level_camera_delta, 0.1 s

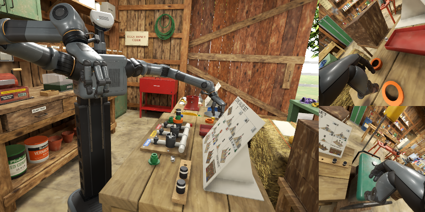R -179 96 517, 0 100 -1, 76 -1 -66, 39, tips 17 18 123, 26 75 124, 6 74 124, -13 40 67. L 430 366 1256, -2 100 0, -75 -2 66, 17, tips 17 -23 123, 26 -69 125, 6 -44 75, -13 -40 67. Base. Camera 431, 1 25 97, 100 -4 0

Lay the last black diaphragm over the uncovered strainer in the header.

R500499499500500500501t500500500i500500500m500500500r500499499 L539508534501487498499t500500500i500500500m500500500r500500500 B500500500
